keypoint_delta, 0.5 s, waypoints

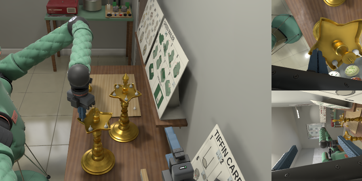R 123 553 499, -20 -7 98, 14 99 10, 110. L -189 785 861, 0 100 0, 86 0 -51, 1. Camera 1087, 3 59 80, 100 -5 0

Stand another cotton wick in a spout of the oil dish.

R500500500 L500500500511501494489501507
